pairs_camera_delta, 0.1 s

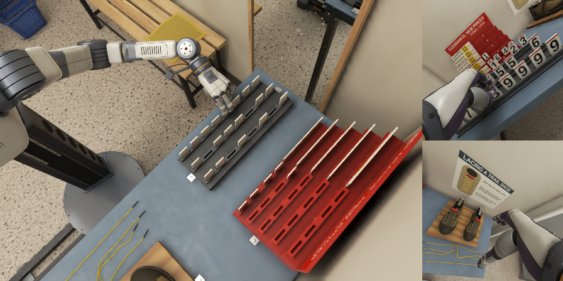R -413 257 481, 13 36 92, 56 75 -37, 96, tips 15 -12 123, 21 106 124, 4 106 125, -13 107 122, -28 104 102. L 39 -112 1062, 37 63 68, -48 -50 72, 0, tips 19 -58 116, 23 -74 128, 3 -68 128, -9 -33 67, -20 -33 62. Base. Camera 990, -13 -36 -92

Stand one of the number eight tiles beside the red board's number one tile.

R: position x=+0 y=+0 z=+0 | L: position x=+0 y=+0 z=+0 thumb thumb_x=+0 thumb_y=-6 thumb_z=-3 index index_x=-1 index_y=+5 index_z=+0 middle middle_x=+1 middle_y=+3 middle_z=+0 ring ring_x=+0 ring_y=+0 ring_z=+0 little little_x=+1 little_y=-1 little_z=+0 | base forward=+0 left=+0 turn_left=+0.0
